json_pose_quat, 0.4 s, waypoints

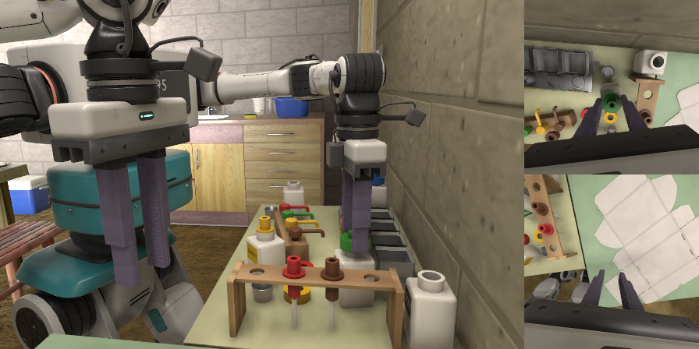R 375 -306 184, 0 0 -100, 0 -100 0, 34. L 522 8 112, 0 0 -100, 49 -87 0, 45. Base. Camera 649 -574 359, -44 87 -23, 90 44 -3
{"right": {"position": [0.375, -0.306, 0.184], "rotation": [0.001, 1.000, 0.000, 0.001], "gripper": 0.034}, "left": {"position": [0.522, 0.008, 0.112], "rotation": [0.001, 0.968, 0.251, -0.001], "gripper": 0.045}, "base": [0.000, 0.000, 0.000]}

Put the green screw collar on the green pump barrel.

{"left": {"position": [0.522, 0.008, 0.107], "rotation": [0.000, 0.975, -0.222, 0.000], "gripper": 0.037}}
